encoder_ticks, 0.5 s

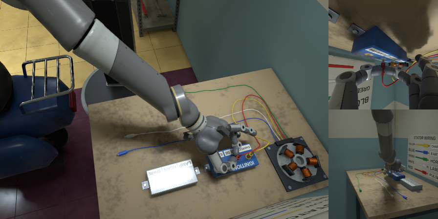R joints 5 83 45 87 -22 -17 -130, 672 466 62, 40 73 -56, -88 47 -2, 4, tips 0 -15 159, 30 94 176, 0 12 162, -30 94 177. Torso joints 882. Camera 824 208 674, -47 6 -88, 5 100 4
2101,2998,2561,3041,1798,1852,570,4,0,-15,159,30,94,176,0,12,162,-30,94,177,882

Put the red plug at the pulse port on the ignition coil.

2101,3005,2561,3035,1792,1853,571,0,0,-4,152,30,94,176,0,-6,150,-30,94,177,882
